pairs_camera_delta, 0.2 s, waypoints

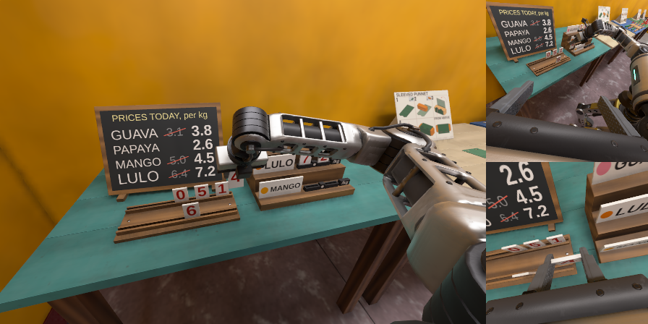R -20 29 498, -16 40 90, 97 -12 22, 43. L -409 72 3, 55 8 83, 79 27 -55, 110. Head -33 29. Camera 420, 0 -87 -49

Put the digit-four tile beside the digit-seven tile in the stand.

R: position x=+48 y=-23 z=+5 rotation rx=+0.0 ry=+0.2 rz=+0.0 grip=-10 | L: position x=+0 y=+0 z=+0
